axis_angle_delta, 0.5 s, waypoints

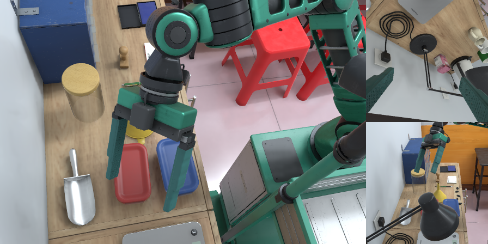R 122 606 392, -65 27 -72, -65 -68 33, 120. Camera -48 634 997, 42 -19 -89, -20 -97 12

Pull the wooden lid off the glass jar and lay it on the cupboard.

position: 18.7 3.3 -7.9; rotation: -0.23 -0.46 -0.86 28.3
